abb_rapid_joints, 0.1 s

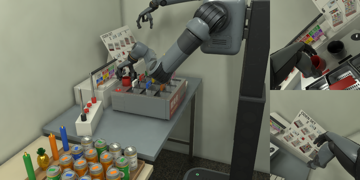R joints 45 96 -46 112 75 -54 39, 598 -390 416, -1 -1 -100, 100 -1 -1, 68, tips 16 4 123, 27 89 125, 6 89 125, -13 40 66. L joints 36 17 -58 87 6 -74 65, 588 -29 171, 0 1 -100, -100 4 0, 58, tips 15 -8 123, 27 -82 125, 6 -82 125, -13 -42 58. Torso joints 786. Base. Camera -81 1285 741, 39 -83 -40, -91 -40 -5
T_ROB_R: MoveAbsJ [45.1,95.5,-45.8,112.2,74.8,-54.0,38.6], vmax, fine, tool0;
T_ROB_R: g_MoveTo 67.8;
T_ROB_R: Set_thumb [16.4,4.3,123.4];
T_ROB_R: Set_index [27.4,88.5,124.5];
T_ROB_R: Set_middle [5.6,88.8,124.9];
T_ROB_R: Set_ring [-13.1,40.4,66.3];
T_ROB_L: MoveAbsJ [36.3,16.5,-57.9,86.6,5.7,-73.9,65.2], vmax, fine, tool0;
T_ROB_L: g_MoveTo 57.8;
T_ROB_L: Set_thumb [15.4,-7.9,123.5];
T_ROB_L: Set_index [26.7,-81.9,124.8];
T_ROB_L: Set_middle [5.6,-82.5,124.9];
T_ROB_L: Set_ring [-13.5,-42.0,57.7];
Set_torso [785.6];
Set_base [0.0,0.0,0.0];

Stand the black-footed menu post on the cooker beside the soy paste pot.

T_ROB_R: g_MoveTo 68.1;
T_ROB_R: Set_thumb [16.6,3.8,123.4];
T_ROB_R: Set_index [27.5,87.9,124.5];
T_ROB_R: Set_middle [5.6,88.4,124.9];
T_ROB_R: Set_ring [-13.3,40.0,66.0];
T_ROB_L: g_MoveTo 69.1;
T_ROB_L: Set_thumb [16.4,-3.3,123.5];
T_ROB_L: Set_index [27.4,-89.0,124.7];
T_ROB_L: Set_middle [5.6,-89.2,124.8];
T_ROB_L: Set_ring [-13.5,-40.1,63.8];
